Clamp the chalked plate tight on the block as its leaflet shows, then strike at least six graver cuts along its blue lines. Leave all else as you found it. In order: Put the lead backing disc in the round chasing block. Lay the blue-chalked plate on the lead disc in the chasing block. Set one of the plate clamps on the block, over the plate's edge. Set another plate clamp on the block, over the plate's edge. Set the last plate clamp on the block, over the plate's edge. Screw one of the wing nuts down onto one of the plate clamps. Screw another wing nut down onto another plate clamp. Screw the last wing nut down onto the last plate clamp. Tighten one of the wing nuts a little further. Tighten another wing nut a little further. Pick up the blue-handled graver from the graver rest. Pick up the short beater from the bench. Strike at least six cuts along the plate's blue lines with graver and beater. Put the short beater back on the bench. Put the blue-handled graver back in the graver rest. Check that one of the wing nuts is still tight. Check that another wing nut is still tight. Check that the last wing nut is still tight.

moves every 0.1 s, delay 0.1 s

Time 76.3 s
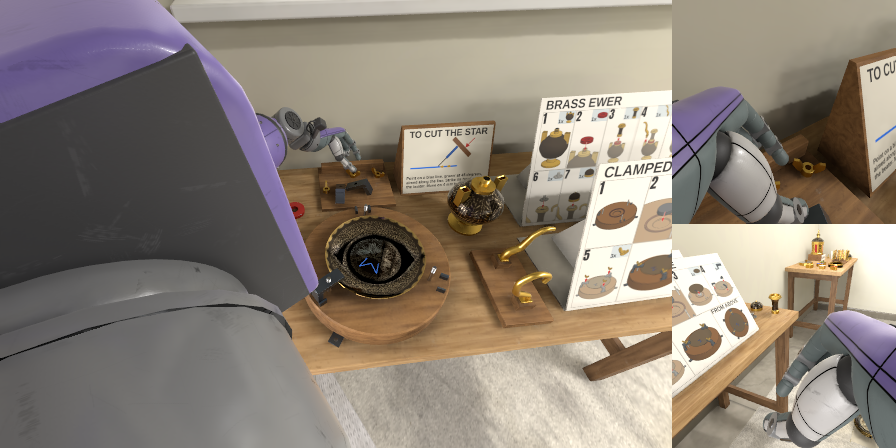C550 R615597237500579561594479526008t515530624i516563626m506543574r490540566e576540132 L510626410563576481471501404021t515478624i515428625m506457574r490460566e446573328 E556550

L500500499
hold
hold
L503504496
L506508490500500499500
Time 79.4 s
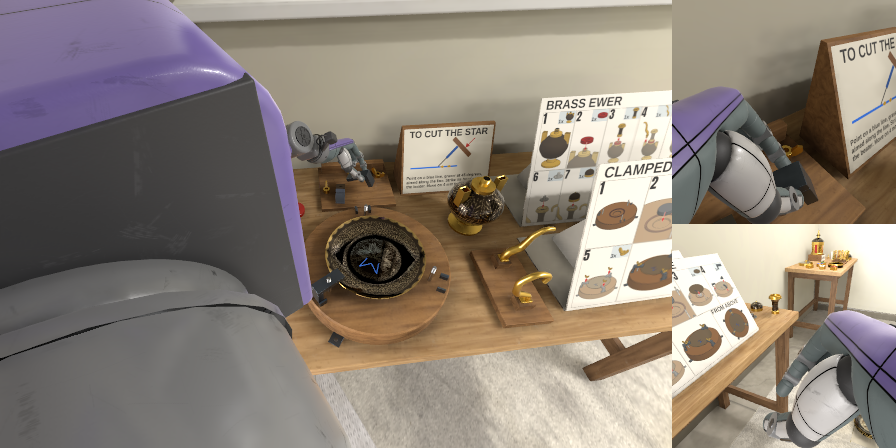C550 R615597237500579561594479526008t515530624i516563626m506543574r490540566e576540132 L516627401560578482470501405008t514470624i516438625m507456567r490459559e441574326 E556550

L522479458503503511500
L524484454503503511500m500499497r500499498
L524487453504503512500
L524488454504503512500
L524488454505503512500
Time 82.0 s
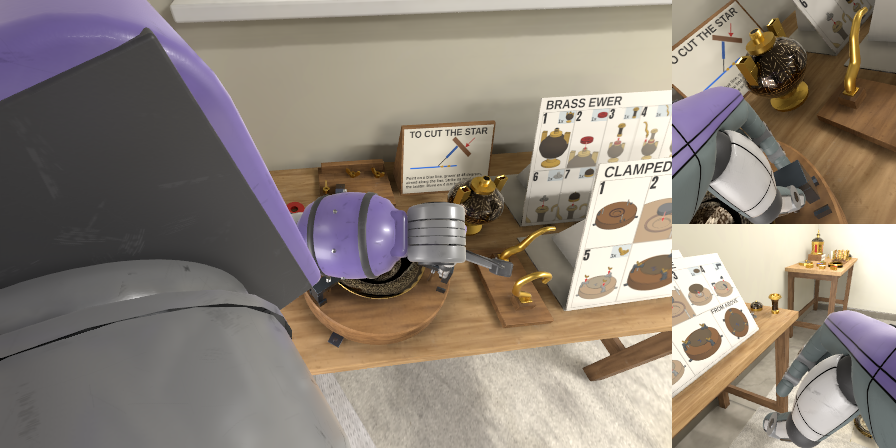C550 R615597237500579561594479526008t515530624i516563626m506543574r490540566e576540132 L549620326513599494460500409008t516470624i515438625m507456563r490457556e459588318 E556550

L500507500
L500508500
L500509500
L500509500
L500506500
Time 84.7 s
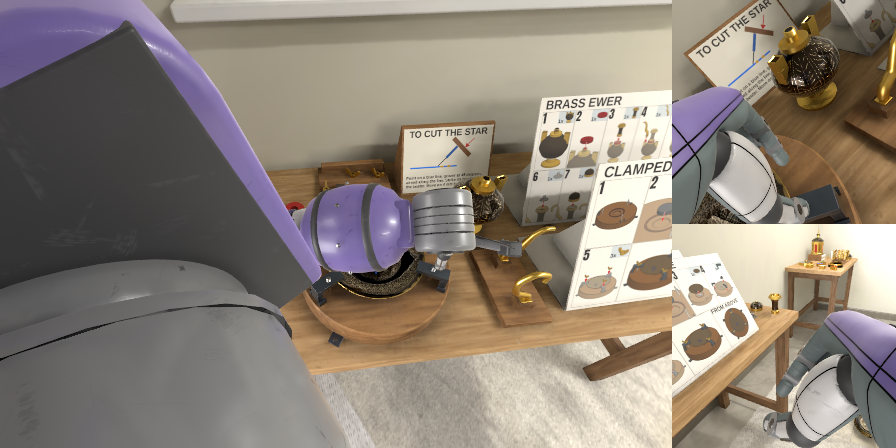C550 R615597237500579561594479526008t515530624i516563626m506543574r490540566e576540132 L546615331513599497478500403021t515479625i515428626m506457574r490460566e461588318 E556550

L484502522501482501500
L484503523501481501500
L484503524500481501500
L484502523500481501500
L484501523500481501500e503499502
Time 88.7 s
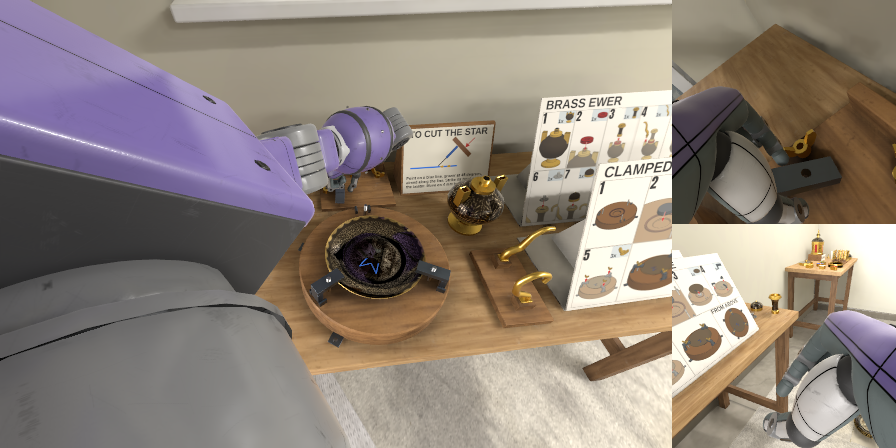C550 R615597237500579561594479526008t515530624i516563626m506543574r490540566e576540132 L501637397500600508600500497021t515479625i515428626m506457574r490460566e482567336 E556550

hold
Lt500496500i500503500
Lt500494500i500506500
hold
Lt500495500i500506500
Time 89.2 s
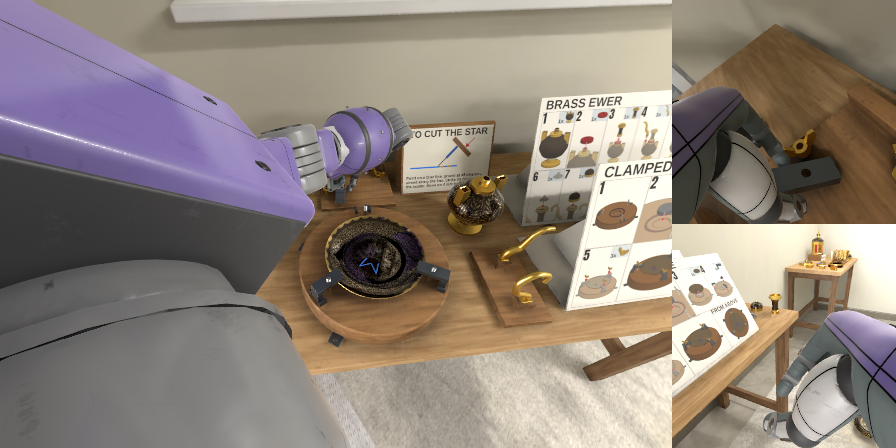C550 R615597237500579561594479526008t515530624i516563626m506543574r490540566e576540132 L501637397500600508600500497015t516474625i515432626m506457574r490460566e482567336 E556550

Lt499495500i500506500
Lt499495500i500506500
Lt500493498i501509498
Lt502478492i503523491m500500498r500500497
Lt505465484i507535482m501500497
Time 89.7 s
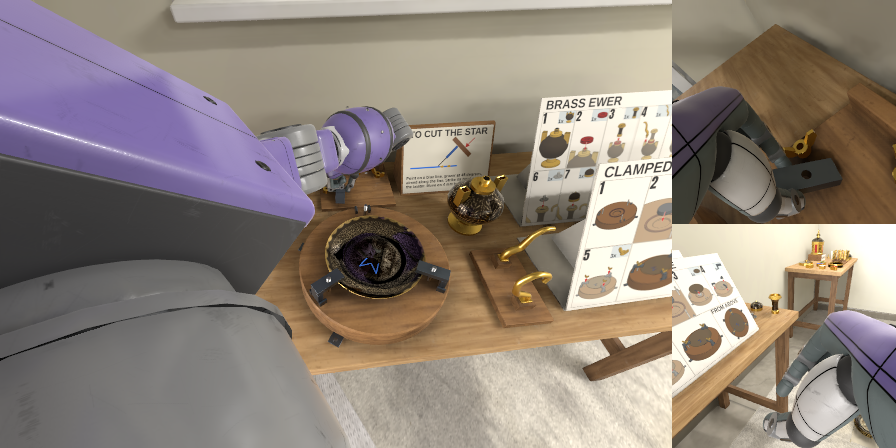C550 R615597237500579561594479526008t515530624i516563626m506543574r490540566e576540132 L501637397500600508600500497009t515471625i515437626m506457574r490460566e482567336 E556550

Lt505461481i508537480m500500497r500500497
L500498500t505460480i508538479m500500497r500500497
L500491500m500500497r500500497
L500483500500501500500m500500497r500500497
L499482500501505500500t505461481m500500497r500500497
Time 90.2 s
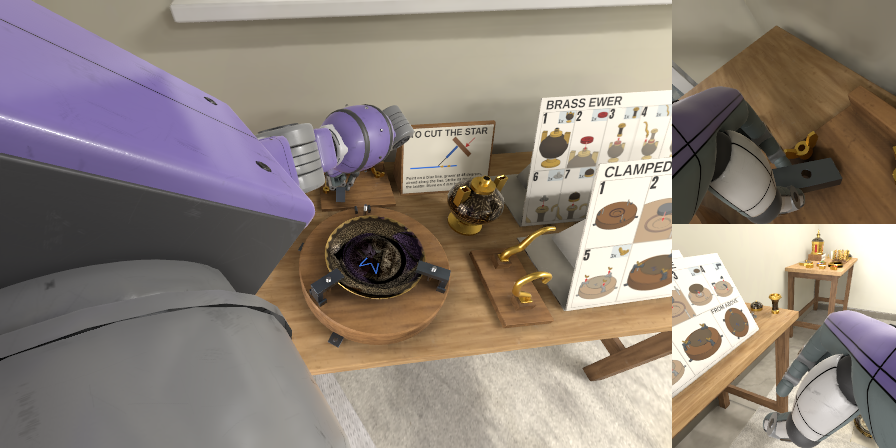C550 R615597237500579561594479526008t515530624i516563626m506543574r490540566e576540132 L501634397500600508600500497007t515469624i515438626m506456569r490459561e481567336 E556550

L499486500502510500500
L499488499502515499500m500500497r500499498
L500490498503517499500e470494503
L501491498503518499500e471493503
L501493498503518499500m500499498r500499498e474493502
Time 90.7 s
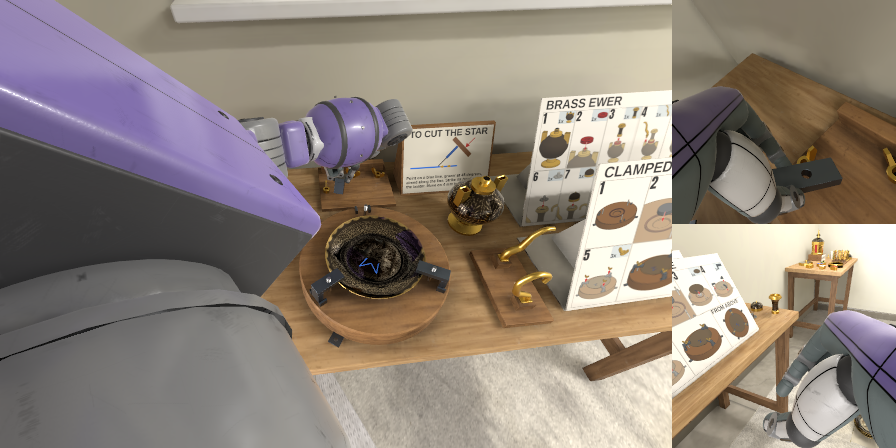C550 R615597237500579561594479526008t515530624i516563626m506543574r490540566e576540132 L501627396503599512596500473008t516470624i515438626m506456565r490459557e468565338 E556550

L501494496503519499500
L502493495503519498500
L502495494502519498500
L502495494502518498500
L503495494502517498500
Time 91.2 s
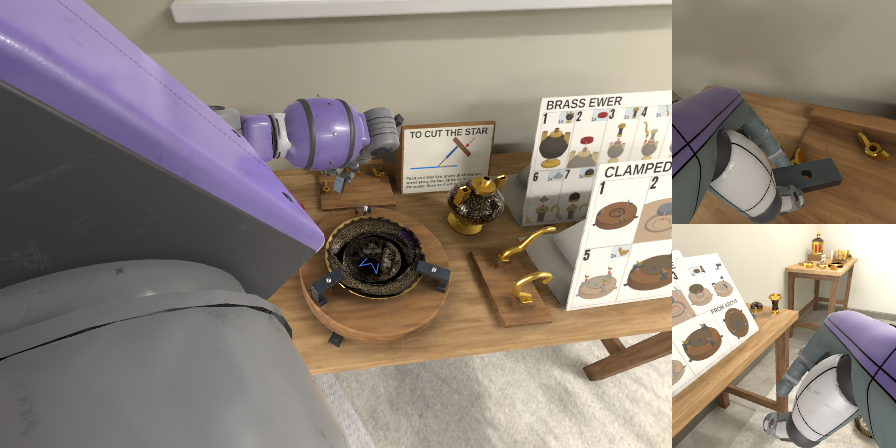C550 R615597237500579561594479526008t515530624i516563626m506543574r490540566e576540132 L503624394511598515581500442008t516470624i515438626m506455563r490458556e454561338 E556550

L503496494502518498500
L503497494502519497500
L502497494502519497500
L502496494502518497500
L503496494502518497500
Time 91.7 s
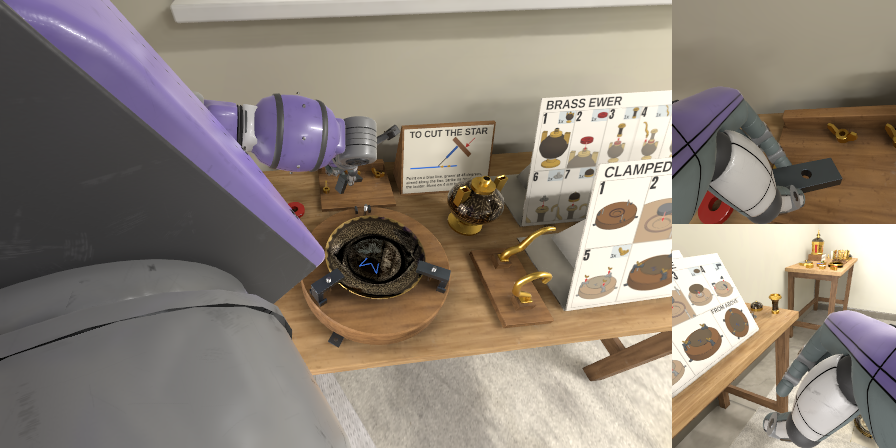C550 R615597237500579561594479526008t515530624i516563626m506543574r490540566e576540132 L504623391520597514557500418008t516470624i515438626m506455563r490458556e443554338 E556550

L503496494501518497500
L502497494501518497500
L502497494501518497500
L503496494501519497500
L503495495501518496500
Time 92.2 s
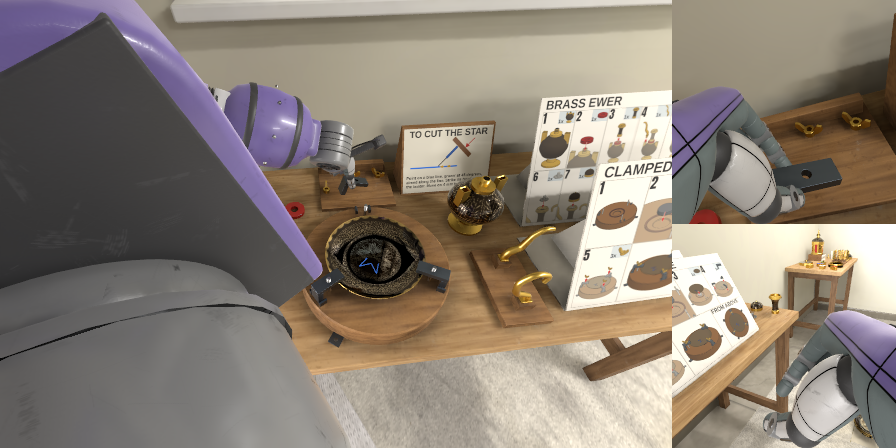C550 R615597237500579561594479526008t515530624i516563626m506543574r490540566e576540132 L506621387529595508525500403008t516470624i515438626m506455563r490458556e435543338 E556550

L502496495500518496500
L502496495500519497500
L503496495500518497500
L503495495500518496500
L503496495499518496500
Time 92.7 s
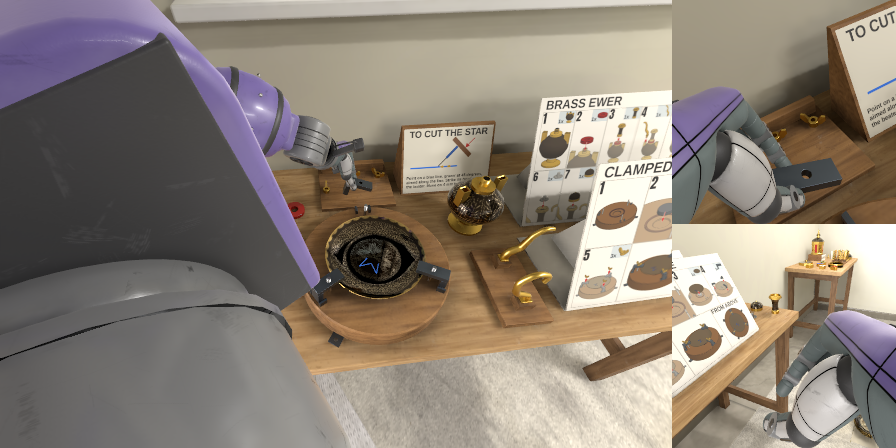C550 R615597237500579561594479526008t515530624i516563626m506543574r490540566e576540132 L508619384536593497491500400008t516470624i515438626m506455563r490458556e431533337 E556550

L503496495499519497500
L503496496499518497500
L503496496499515497500
L502496497499512498500
L502497497499511498500
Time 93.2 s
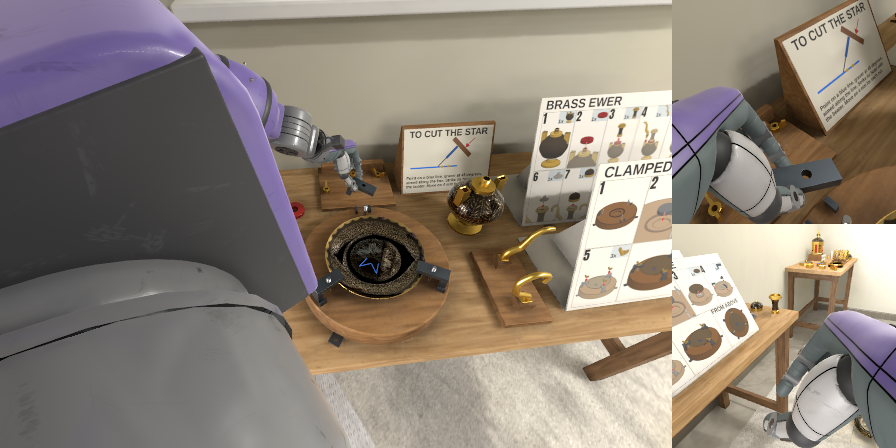C550 R615597237500579561594479526008t515530624i516563626m506543574r490540566e576540132 L510617381538591484461500408008t515470624i515438626m506455563r490458556e430529337 E556550

L502497497499510498500
L501497499499508499500
L501498499499507499500
L501499499499507499500
L501498499499507499500
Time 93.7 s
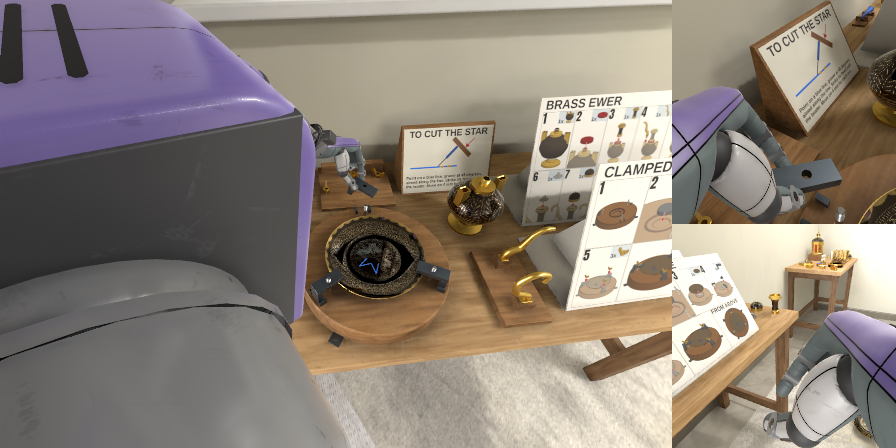C550 R615597237500579561594479526008t515530624i516563626m506543574r490540566e576540132 L510616380537590476447499415008t515470624i515438626m506455563r490458556e431528337 E556550

L502497498500507499500
L502497497499511498500
L503496496498516498500
L505494495498519497500
L505495495498519497500
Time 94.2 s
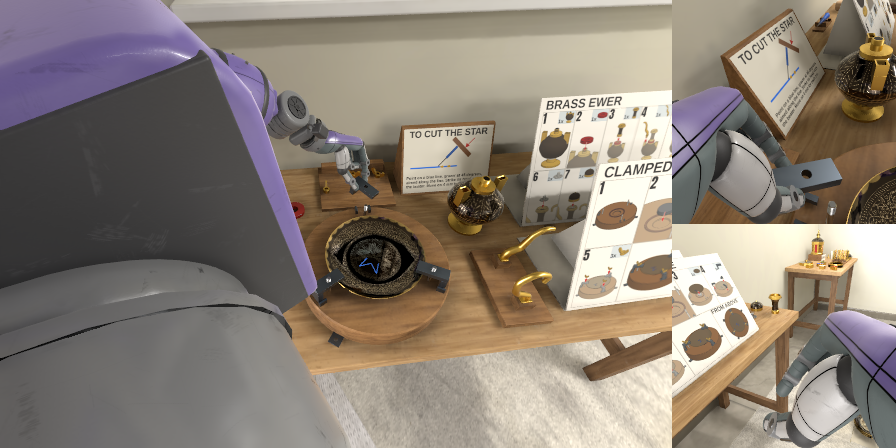C550 R615597237500579561594479526008t515530624i516563626m506543574r490540566e576540132 L512614378533588467430499428008t515470624i515438626m506455563r490458556e431532337 E556550

L505495495497519498500
L504495495497518498500
L504497495497518498500
L504498495497518499500
L504501496497518499500
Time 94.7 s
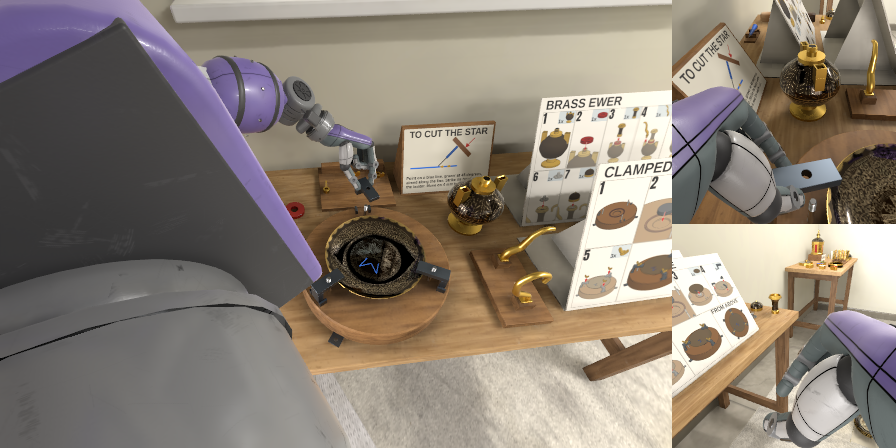C550 R615597237500579561594479526008t515530624i516563626m506543574r490540566e576540132 L514612375523585452410500457008t515470624i515438626m506455563r490458556e435543338 E556550

L504504498497518499500
L503506499497517499500
L502507499498515500500
L501511499498510500500
L500514499499505500500
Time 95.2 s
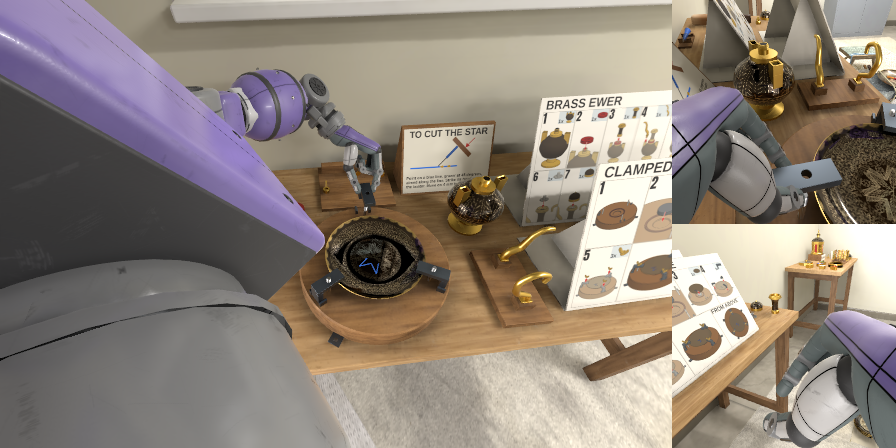C550 R615597237500579561594479526008t515530624i516563626m506543574r490540566e576540132 L515615374508582444401500486008t515470624i515438626m506455563r490458556e449555339 E556550

L500510500
hold
hold
hold
L500501500498500501500
L499503500496500501500
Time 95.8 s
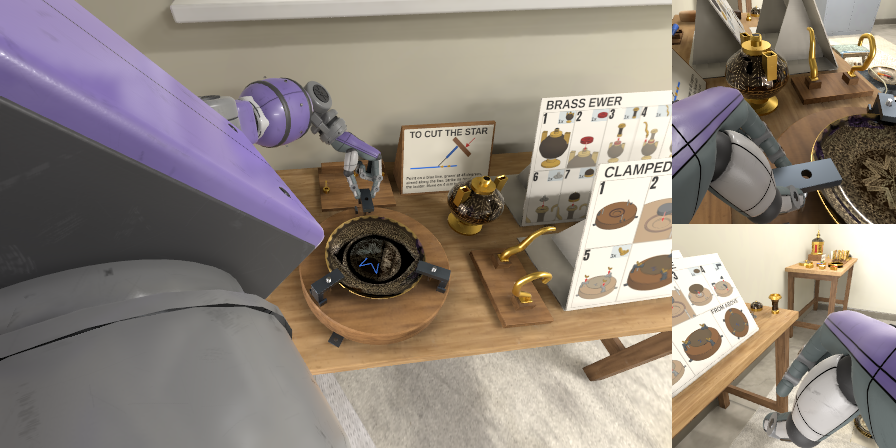C550 R615597237500579561594479526008t515530624i516563626m506543574r490540566e576540132 L515619374507582443401500488008t515470624i515438626m506455563r490458556e454558340 E556550

L500504500496500500500
L500505500
L500506500
L500508500
L500509500
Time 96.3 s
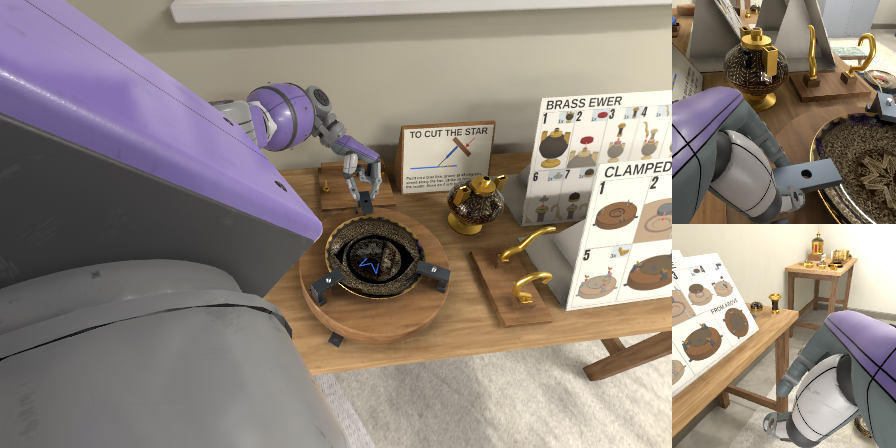C550 R615597237500579561594479526008t515530624i516563626m506543574r490540566e576540132 L514621373507579439401499488008t515470624i515438626m506455563r490458556e459560340 E556550

L500509500
L500507500
L500506500
hold
hold
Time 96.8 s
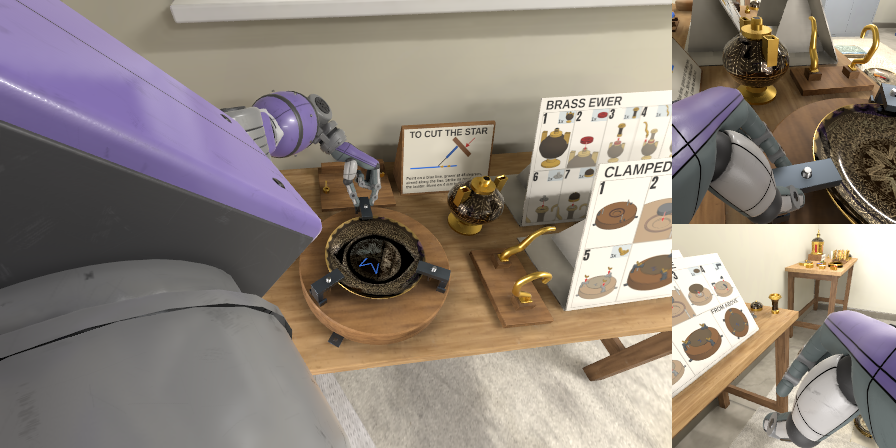C550 R615597237500579561594479526008t515530624i516563626m506543574r490540566e576540132 L514625373507579439401499488008t515470624i515438626m506455563r490458556e463562339 E556550

L500500500
hold
Lt504469487i506530486r500499500
Lt501489497i502511497r500499500
Lt500501500i500499500r500501500
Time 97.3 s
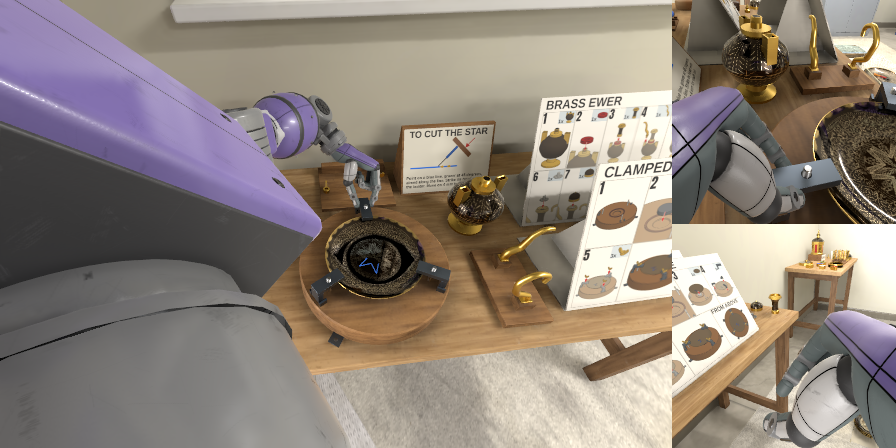C550 R615597237500579561594479526008t515530624i516563626m506543574r490540566e576540132 L515626373507579439401499488008t515470624i515437626m506455563r490457556e463563339 E556550

Lt500501500i500499500r500501500
Lt500501500i500499500
Lt500501500i500498500
Lt500505499i500495499m500500502r500500502
Lt500508499i500492499m500501505r500501505
Lt500506500i500495500m500500506r500502507
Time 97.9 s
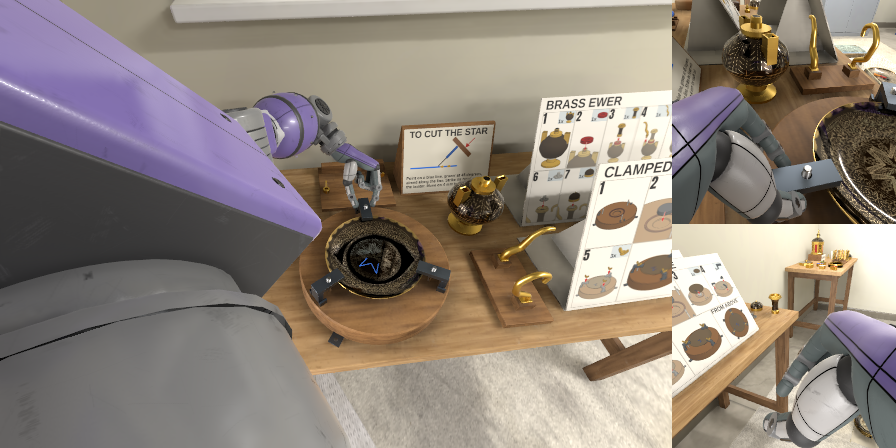C550 R615597237500579561594479526008t515530624i516563626m506543574r490540566e576540132 L514626373506579439401499488015t515474624i515433626m506455564r490458556e463563339 E556550

Lt500502500m500500506r500502506
L500498500m500500506r500501505
L500489500t500499500r500500503
L500479501501499500500
L500472505504496502500
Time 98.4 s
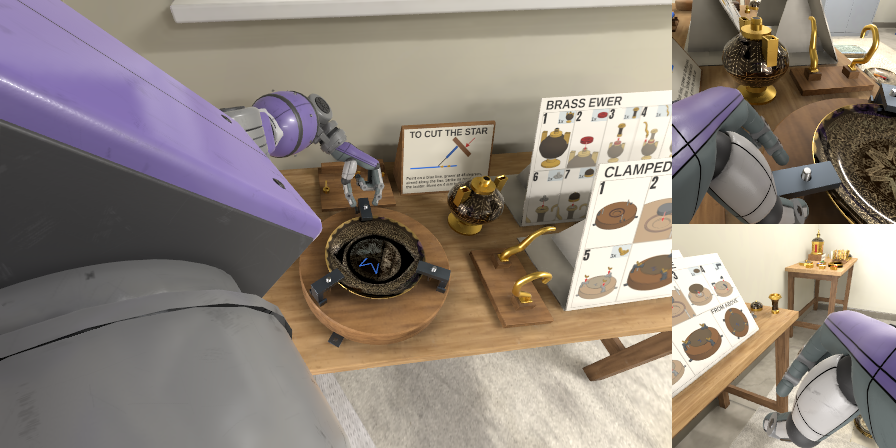C550 R615597237500579561594479526008t515530624i516563626m506543574r490540566e576540132 L514624373506579439401499488022t515479624i515428626m506456573r490460565e461562339 E556550

L501470509508494503500
L503478519511492504500m500500501
L505487527512491504500
L504494520508494502500r500500501
hold
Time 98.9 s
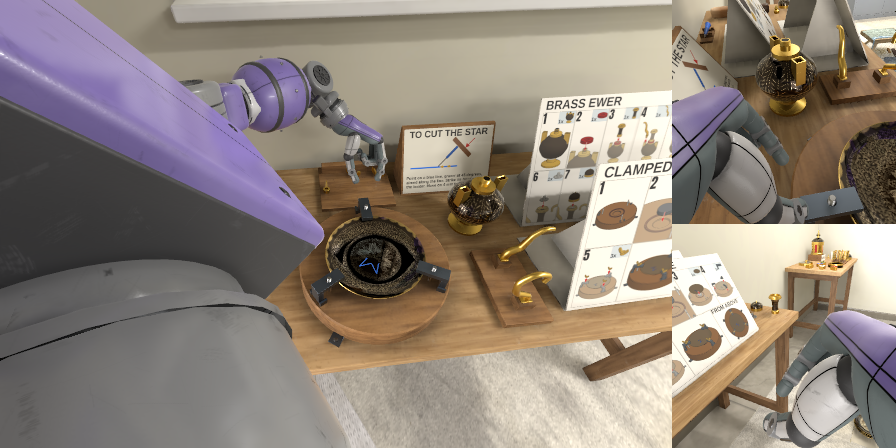C550 R615597237500579561594479526008t515530624i516563626m506543574r490540566e576540132 L516612382508588453403496476022t515479624i515428626m507456574r490460565e450554341 E556550

hold
hold
hold
L503498515506495502500t500498500i500503500
L506496529511491504500t500497500i500505499r500500499
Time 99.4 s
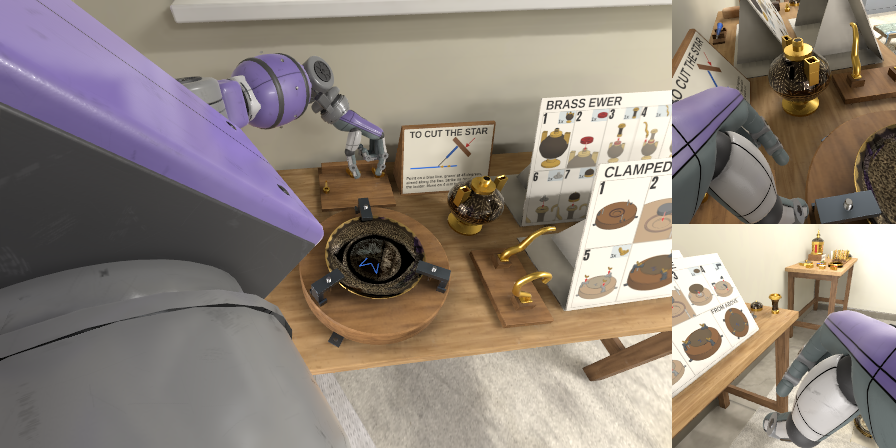C550 R615597237500579561594479526008t515530624i516563626m506543574r490540566e576540132 L516612384508589456403496474022t515479624i515428626m507456574r490460566e450553341 E556550

L507494534513490505500t501488498i501513497m500500498r500500498
L508495534514489505500t500501500i500501500m499500500r500499500
L508494535515489505500t500493499i500506499m500500499r500500499
L507493534514490505500t499504501i499494501m500500501r500500501
L506493532513490505500
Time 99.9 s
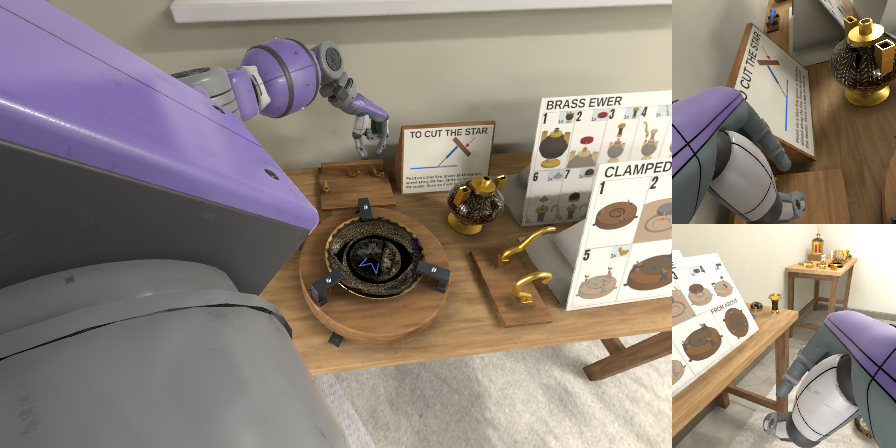C550 R615597237500579561594479526008t515530624i516563626m506543574r490540566e576540132 L520609402506598479410496456012t515473624i516436625m506456574r490460565e455551342 E556550

L506493528512491505500t500504501
L505494522510493504500
L504494517508495502500
L503497509504497501500
L501499503
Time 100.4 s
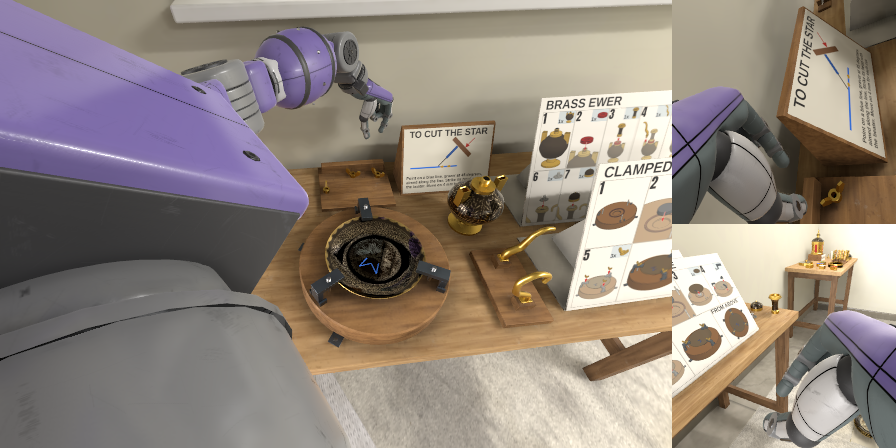C550 R615597237500579561594479526008t515530624i516563626m506543574r490540566e576540132 L522606416501600499418500443017t515475625i515431625m506456574r490460566e460550344 E556550

hold
L499500500
hold
hold
R500504500 L500504500
R499512499499500501500e501510500 L499513499500500501500e499512501
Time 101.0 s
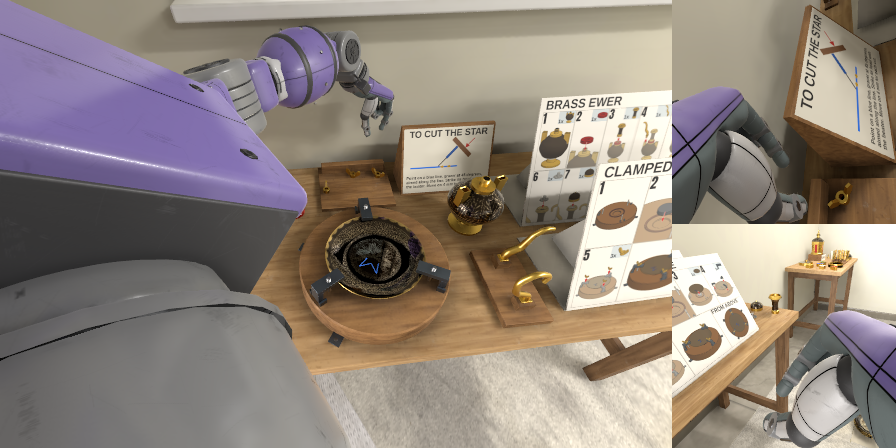C550 R615597237500579561594479526008t515530624i516563626m506543574r490540566e576540132 L522606417500600500419500442017t515476625i515431625m506456574r490460566e461550344 E556550

R499521499e502518500 L499523499499500502500e498525502
R499528500e504523501 L499529499e497534503
R500526501500500500500e504522501 L500526501e496534502
R500522500e504519501 L500522501e496530501
R500521500e503517500 L500521500e497529501
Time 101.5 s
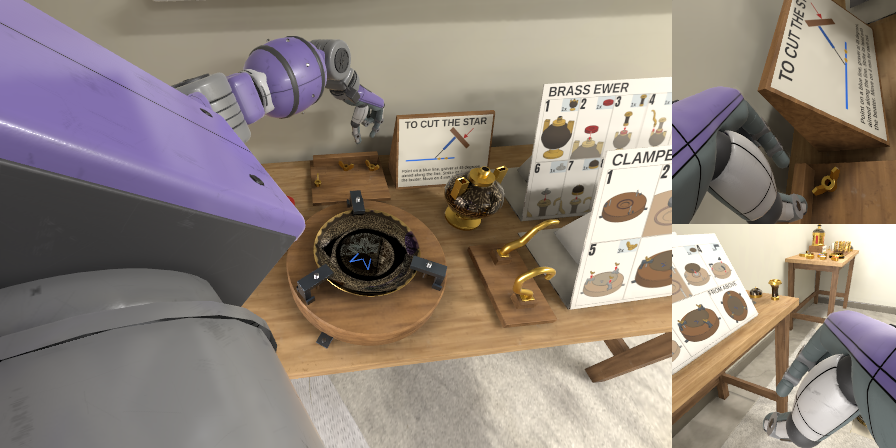C550 R608600233499580560595481527008t515530624i516563626m506543574r490540566e572539129 L516608413498600499419498442017t515476625i515431625m506456574r490460566e455552341 E556550

R501517500e504515501 L501516500e496526501
R501517500501500499500e504514501 L501517500500500499500e497526501
R500518501e504515501 L501517501501500499500e498526500
R500517501501500499500e504514501 L501515501e499525500
R501511500e504508501 L501510501e499523501
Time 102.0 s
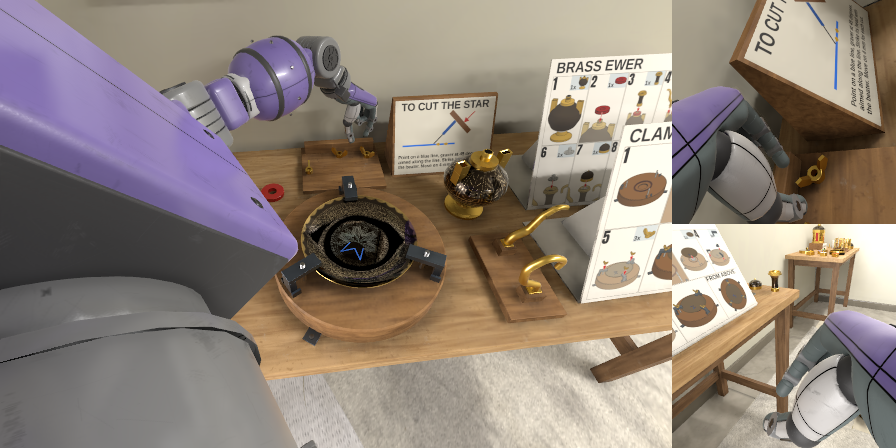C550 R604597230500580560594480527008t515530624i516563626m506543574r490540566e569534126 L512605410499600500419499442017t515476625i515431625m506456574r490460566e449554338 E556550

R501504500e503502501 L501504500500500499500e499516500
Le500506500
L499499501
R500502500500500500500
L500501500
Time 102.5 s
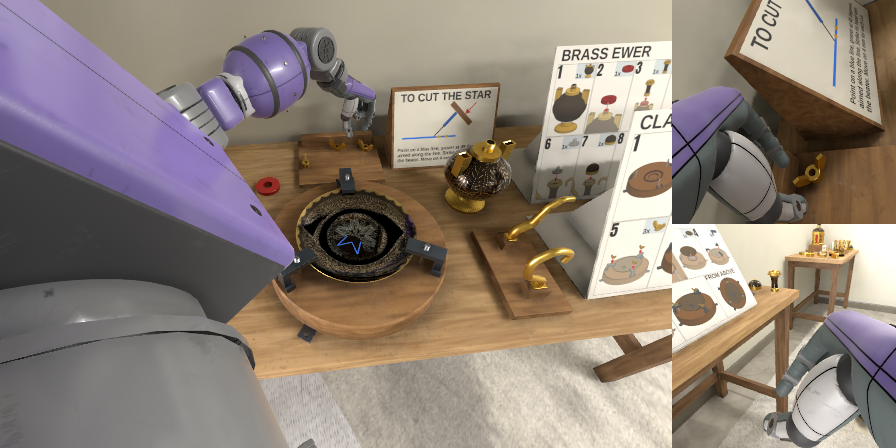C550 R603593230500579561594479526008t515530624i516563626m506543574r490540566e569531126 L511601410500600500419500442017t515476625i515431625m506456574r490460566e447555337 E556550

L501502500
L504505500
L508509501500499500500
L511513501
L512515501500499500500
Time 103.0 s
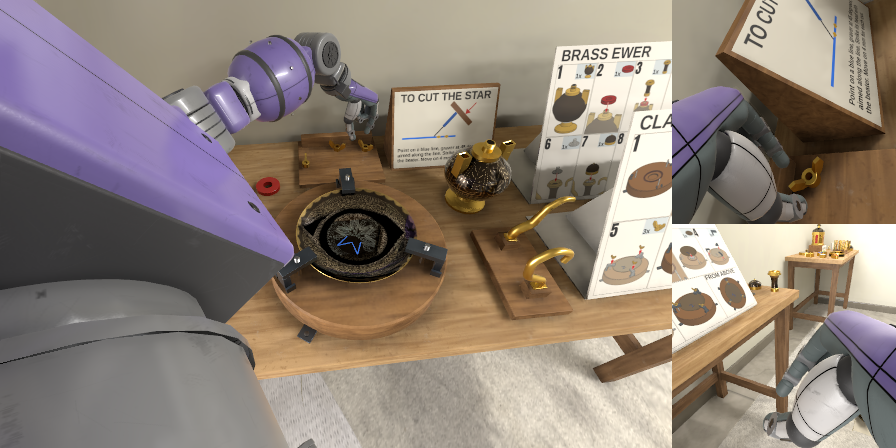C550 R603593230500579561594479526008t515530624i516563626m506543574r490540566e569531126 L513604410500600500419500441017t515476625i515431625m506456574r490460566e449556337 E556550

L509516501
L505516501500499500500
L502515500
L501511500
L500506500
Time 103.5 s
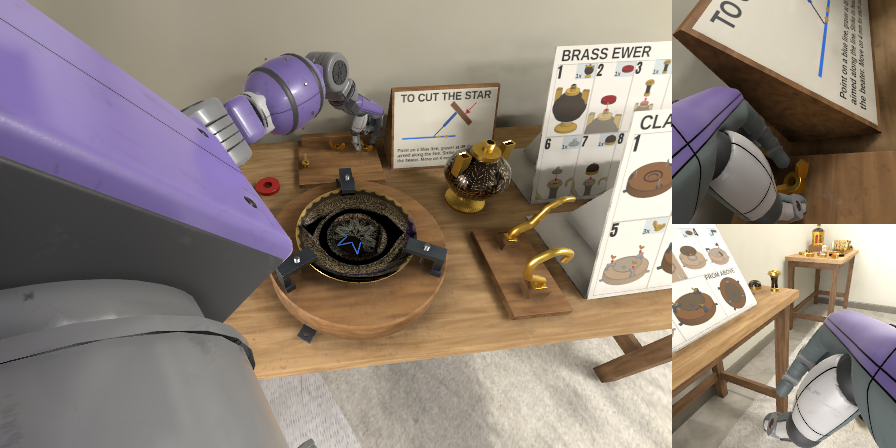C550 R603593230500579561594479526008t515530624i516563626m506543574r490540566e569531126 L517612410500600500420500440017t515476625i515431625m506456574r490460566e454560337 E556550

L500502500
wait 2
Lt500494500i500504500
Lt500488500i501509501
Lt500491500i501511501
Lt500494500i500505500
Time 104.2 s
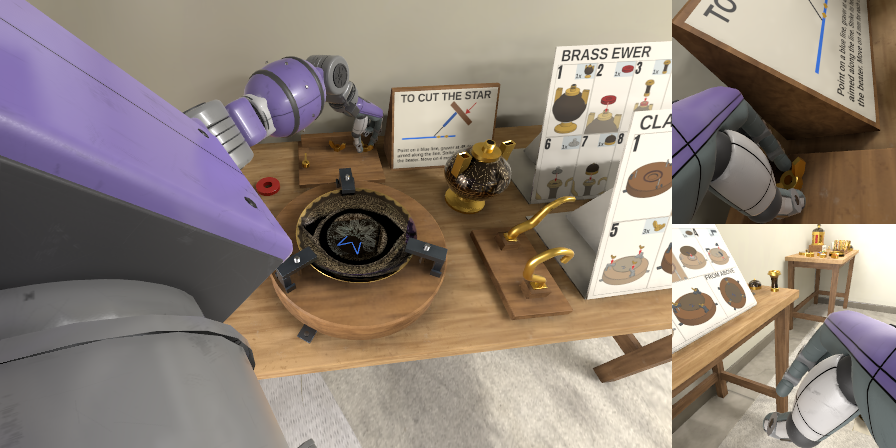C550 R603593230500579561594479526008t515530624i516563626m506543574r490540566e569531126 L517613410500600500420500440007t515468625i516436626m506456574r490460566e455561337 E556550

Lt500497499i500506498
Lt501487496i502513495m500500498r500500498
L499497500t501485495i502515495m500500497r500500497
L500488500t501481493i503517493m500500497r500500497
L500477498500499500500t502479492i504520492m500500497r500500497
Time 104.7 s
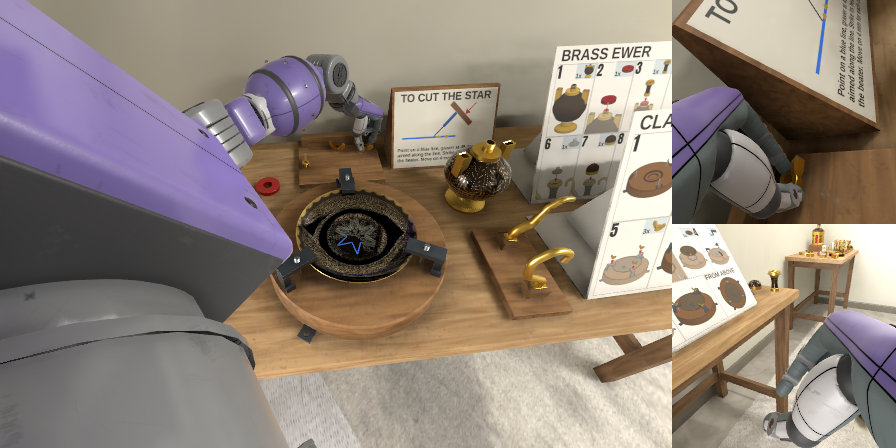C550 R603593230500579561594479526008t515530624i516563626m506543574r490540566e569531126 L516612410500600500420500440003t515466625i515440626m506456572r490460564e454561337 E556550

L499468494500498500500m500500497r500500497
L495467484500496500500t502478491i503522491m500500497r500500497
L490472468500494500500i502523490m500500497r500500497
L488479460500494500500m500500497r500499497
L490485463500496500500t503478491m500500497e460462495
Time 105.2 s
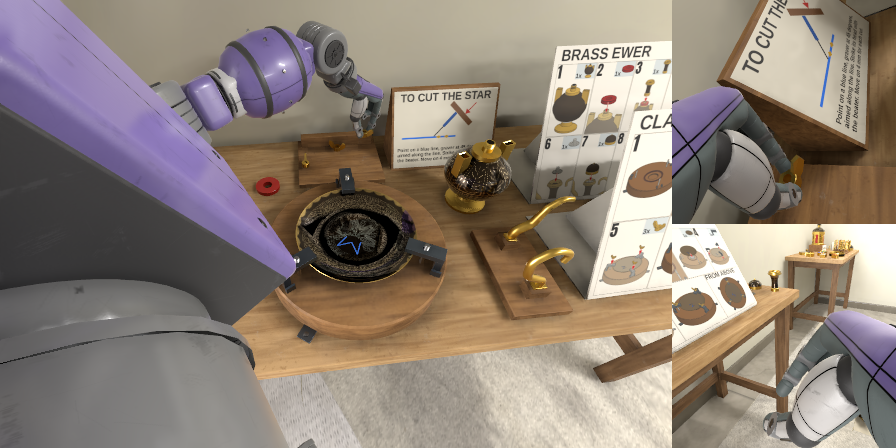C550 R603593230500579561594479526008t515530624i516563626m506543574r490540566e569531126 L514597400500600501424500435003t515465624i516440625m506456567r490460559e442554336 E556550

L493488469499496500500t503477491m500500497r500499498e470448498
Re500500500 L494489471499496500500m500500497r500499498e482424501
L494488467499496500500m500499498e494408498
L492485461499496500500r500499499e499417491
L488481460499495500500
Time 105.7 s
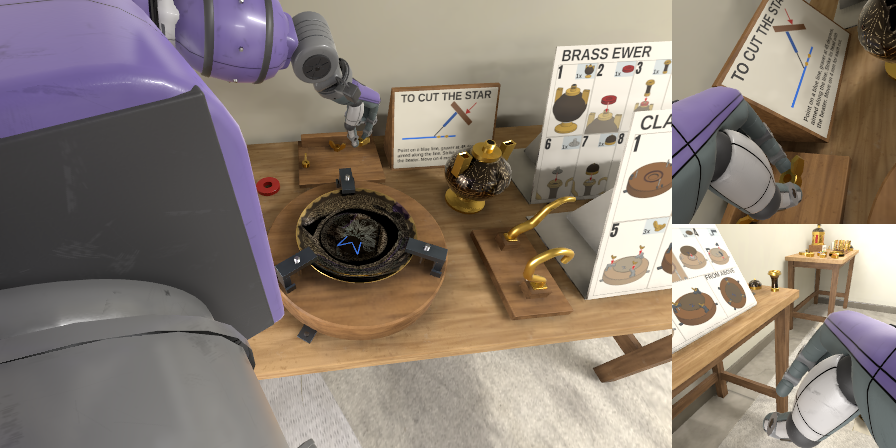C550 R603593230500579561594479526008t515530624i516563626m506543574r490540566e569531126 L510590382499600501429500429003t515465624i516440625m507455563r490458556e429520335 E556550

L486479456499493500500
L487484459499493500500
L490497467499494500500
L495511479499496500500t504478492i504522491
L499518492
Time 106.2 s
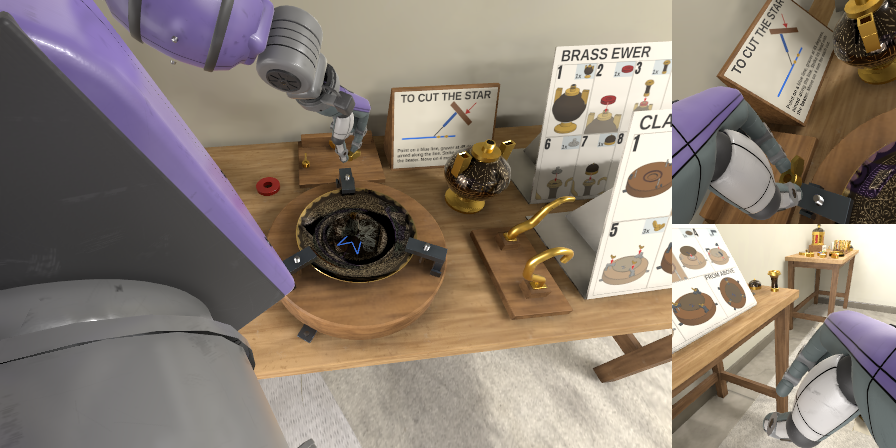C550 R603593230500579561594479526008t515530624i516563626m506543574r490540566e569531126 L504584362500600500438500422003t515465624i516440625m507455563r490457556e425499327 E556550

L500517498
L500509500
Lt506481492i497522490
hold
Lt508481493
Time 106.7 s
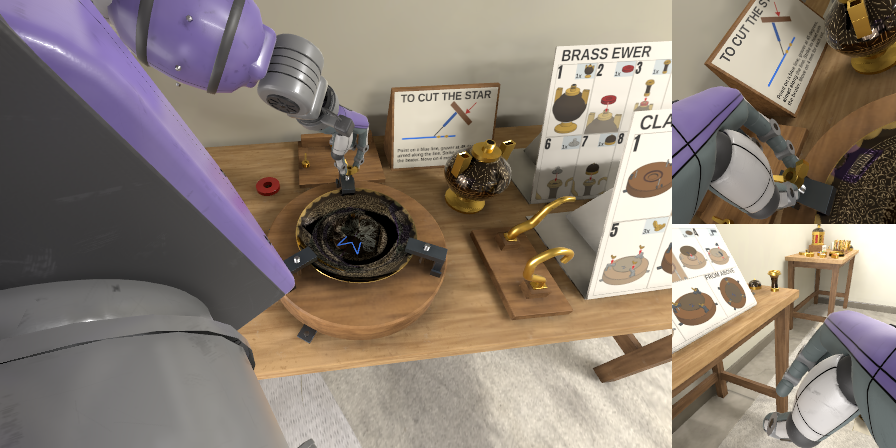C550 R603593230500579561594479526008t515530624i516563626m506543574r490540566e569531126 L504589361500600500438500421001t513464623i525441626m507455563r490457556e424503328 E556550

L499500501502500499500t509480492i494523489
L498501501505500498500t510479491i494525488
L498501500508500497500t511479491
L498502499509500496500i498524489
L499502499507500496500t506476490i501523490
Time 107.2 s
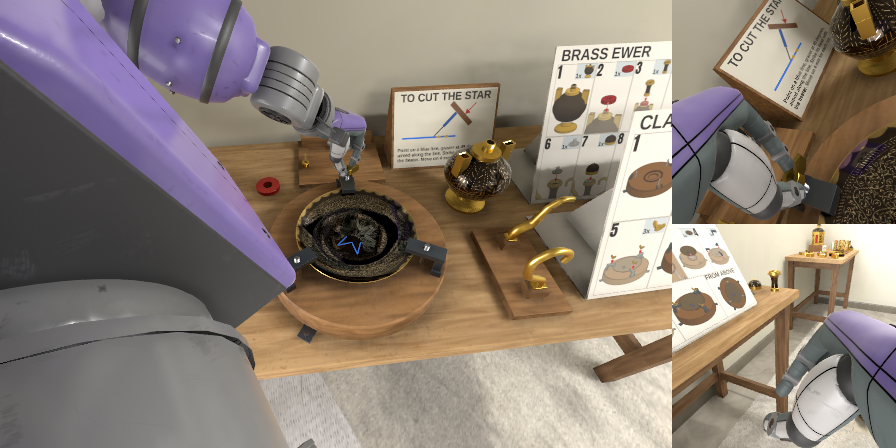C550 R603593230500579561594479526008t515530624i516563626m506543574r490540566e569531126 L503590361503600508438508422003t520466624i519441625m507455563r490457556e423504328 E556550

L499505499
L500507500t498476490
L500508500
L499506500500504500500t494478491
L499505501500511501500i505525489
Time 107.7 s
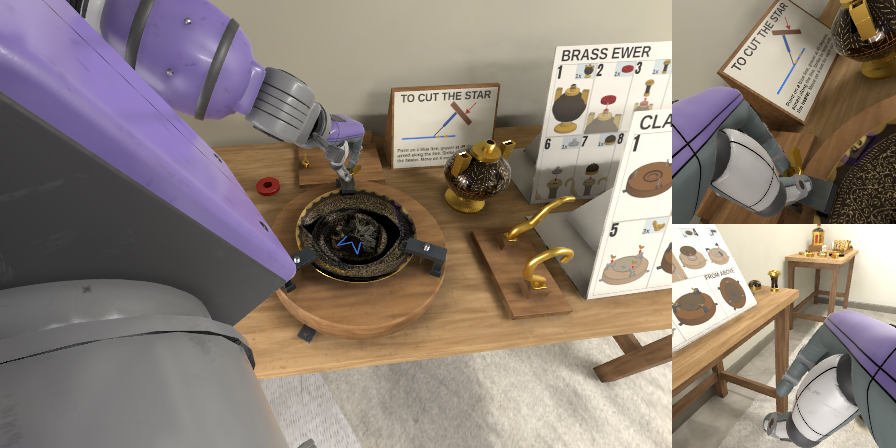C550 R603593230500579561594479526008t515530624i516563626m506543574r490540566e569531126 L503592361506599513438514423001t526463623i515440625m507455563r490457556e422507328 E556550

L499504501500516501500t493479492
L498504501499518500500t492479492
L498503501499519500500t491479492
L499504502500519501500
L499504502500519500500
